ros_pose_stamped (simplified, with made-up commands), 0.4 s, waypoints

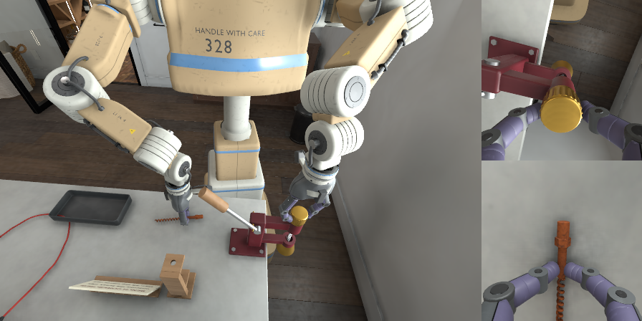R 352 -187 15, -1 0 -100, 100 1 -1, 3, tips 0 -10 146, 0 10 146. L 468 107 173, 0 0 -100, -12 99 0, 31, tips 0 23 145, 0 -24 146. Base. Camera 724 -80 619, -71 10 -70, 11 99 4
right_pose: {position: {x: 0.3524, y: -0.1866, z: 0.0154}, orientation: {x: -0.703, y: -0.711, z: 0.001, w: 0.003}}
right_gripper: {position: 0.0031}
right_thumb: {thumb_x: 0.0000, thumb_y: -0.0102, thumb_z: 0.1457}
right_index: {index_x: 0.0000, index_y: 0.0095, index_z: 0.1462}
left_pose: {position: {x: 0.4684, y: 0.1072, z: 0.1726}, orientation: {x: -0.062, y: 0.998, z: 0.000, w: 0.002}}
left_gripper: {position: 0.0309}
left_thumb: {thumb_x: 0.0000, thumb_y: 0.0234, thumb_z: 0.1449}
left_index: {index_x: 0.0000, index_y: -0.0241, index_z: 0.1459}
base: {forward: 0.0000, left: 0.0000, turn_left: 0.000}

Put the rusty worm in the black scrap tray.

right_pose: {position: {x: 0.3522, y: -0.1886, z: 0.0274}, orientation: {x: -0.707, y: -0.707, z: -0.001, w: 0.004}}
right_gripper: {position: 0.0000}
right_thumb: {thumb_x: 0.0000, thumb_y: -0.0015, thumb_z: 0.1421}
right_index: {index_x: 0.0000, index_y: -0.0019, index_z: 0.1412}
left_pose: {position: {x: 0.4650, y: 0.1070, z: 0.1727}, orientation: {x: 0.395, y: 0.919, z: 0.001, w: 0.000}}
left_gripper: {position: 0.0162}
left_thumb: {thumb_x: 0.0000, thumb_y: -0.0075, thumb_z: 0.1295}
left_index: {index_x: 0.0000, index_y: 0.0210, index_z: 0.1200}
base: {forward: 0.0004, left: 0.0004, turn_left: 0.000}
